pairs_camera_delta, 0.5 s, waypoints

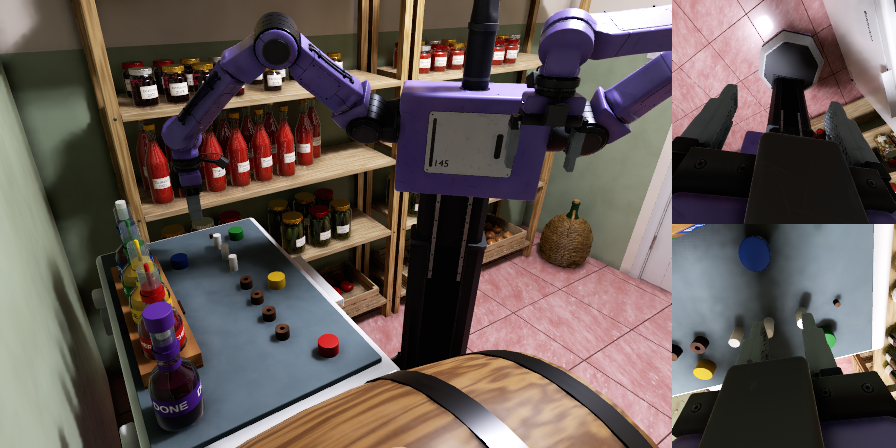R -373 -32 1174, 0 88 47, -40 -43 81, 38. L 375 -115 819, 0 88 47, -98 -8 16, 94. Base. Camera 1522, 0 -88 -47

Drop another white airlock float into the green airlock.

R: position x=+34 y=+39 z=+68 rotation rx=+0.0 ry=+2.0 rz=+1.1 | L: position x=-1 y=+0 z=+0 | base forward=+0 left=+0 turn_left=+0.0
